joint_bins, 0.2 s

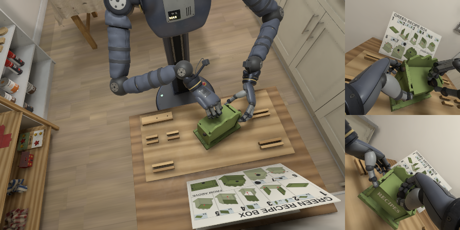R joints 40 23 -63 118 8 -71 43, 500 32 951, 31 12 -94, 81 49 33, 20, tips 14 29 124, 21 63 126, 4 65 125, -13 58 122, -27 60 109. L joints 8 47 -35 116 18 -27 96, 511 122 917, 27 -82 -50, -95 -31 -1, 79, tips 15 -1 125, 21 -95 126, 4 -95 125, -12 -90 122, -28 -92 108. Torso joints 738. Camera 816 -139 1685, -43 -1 -90, 24 96 -12

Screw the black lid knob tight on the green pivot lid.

108 97 137 121 75 79 178 14 128 129 128 128 128 128 128 127 128 128 128 128 128 128 128 128 128 128 128 128 128 128 171 128 128 128 128 128 128 128 128 128 128 128 128 128 128 128 128
